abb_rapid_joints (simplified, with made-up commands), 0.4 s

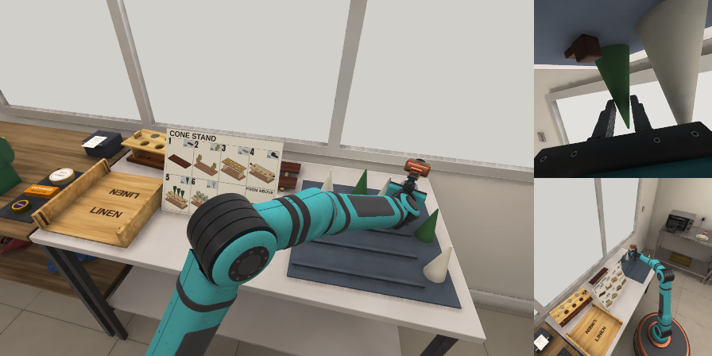R joints 44 23 93 114 26 -122, 832 -623 90, 91 -33 -24, 34 94 0, 25. Camera -16 -319 700, 77 18 -61, 24 -97 1
MoveAbsJ [44.1,23.0,93.1,113.7,25.9,-122.1], v10, fine, tool0;
g_MoveTo 25.2;

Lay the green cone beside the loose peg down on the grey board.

MoveAbsJ [44.2,20.6,86.5,83.6,24.1,-86.4], v400, fine, tool0;
g_MoveTo 22.4;
